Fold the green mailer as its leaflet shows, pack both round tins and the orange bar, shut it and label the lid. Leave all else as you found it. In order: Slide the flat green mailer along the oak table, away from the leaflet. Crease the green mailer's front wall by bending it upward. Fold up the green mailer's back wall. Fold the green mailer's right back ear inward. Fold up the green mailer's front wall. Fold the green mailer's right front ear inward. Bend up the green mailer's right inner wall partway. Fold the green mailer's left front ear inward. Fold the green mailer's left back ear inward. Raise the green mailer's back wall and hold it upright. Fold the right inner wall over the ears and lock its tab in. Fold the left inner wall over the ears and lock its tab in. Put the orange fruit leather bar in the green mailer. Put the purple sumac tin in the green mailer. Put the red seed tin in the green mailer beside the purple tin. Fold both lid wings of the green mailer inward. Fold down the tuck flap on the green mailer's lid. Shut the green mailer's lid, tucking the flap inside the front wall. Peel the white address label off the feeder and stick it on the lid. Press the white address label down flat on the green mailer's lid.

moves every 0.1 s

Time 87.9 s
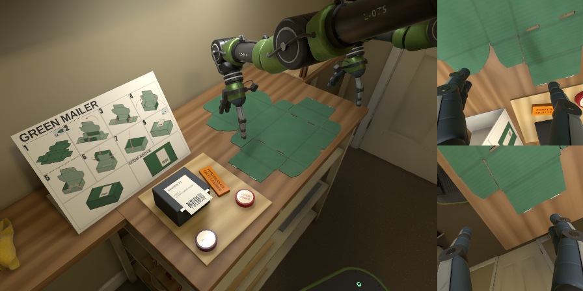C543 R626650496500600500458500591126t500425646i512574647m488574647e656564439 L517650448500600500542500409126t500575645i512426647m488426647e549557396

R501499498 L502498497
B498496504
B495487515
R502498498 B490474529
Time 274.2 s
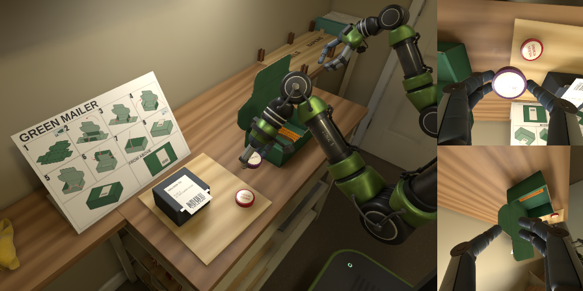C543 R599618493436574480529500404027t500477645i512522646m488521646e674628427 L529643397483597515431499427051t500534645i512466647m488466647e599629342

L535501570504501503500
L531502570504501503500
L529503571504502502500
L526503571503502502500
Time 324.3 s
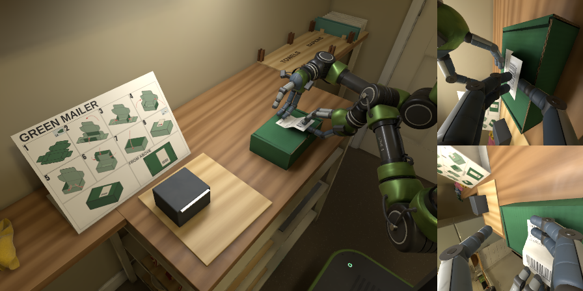C543 R556642456443564449545577545063t500461645i512540647m488541647e659624433 L580647444431547556536588471008t500519646i512495646m488494646e611630335

L499500500t500491497i500505498m500504498
Rm500498500 L497500500i500504498
L496501500500499500500t500496499i500504499m500504499
L495501501500498500500i500504499
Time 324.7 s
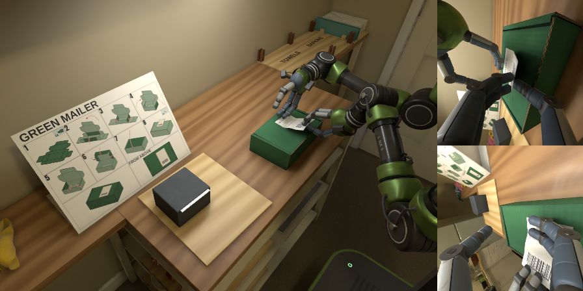C543 R557642456443564449545577545060t500461645i512539647m488538646e659624433 L579647444431547555537588471000t500512643i512497645m488496645e611630335

L495501501t500497499
L495500501t500496499i500504499m500504499
L497500500500499500500
hold
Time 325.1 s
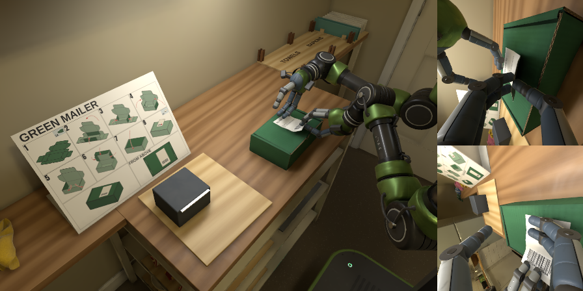C543 R557642456443564449545577545060t500461645i512539647m488538646e659624433 L577648444430547554537588472000t500512644i512499645m488497645e611630336

Li500504498m500505498
Lt500495499
hold
R500498499 L500499499
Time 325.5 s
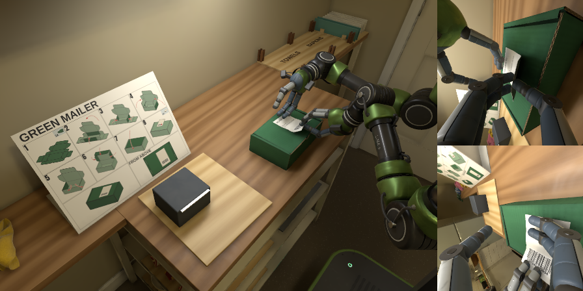C543 R557642456443564449545577545060t500461645i512539647m488538646e659624433 L577648444430547553537588472000t500512644i512499645m488497646e611630337

R501495499 L500497499t500495498
R502490498 L499494500i500505498
R503488498500501500500 L499492500500499500500m500506497
R503487498 L499491500
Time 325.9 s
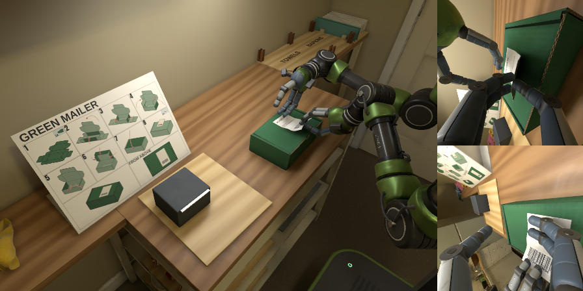C543 R557641456443564449545577545060t500461645i512539647m488538646e660624433 L577647444429547553537588472000t500511644i512499645m488497646e611630337

R502489499 L498490500
R501493499500501500500 L498490500
L497489501500499500500
L497489501
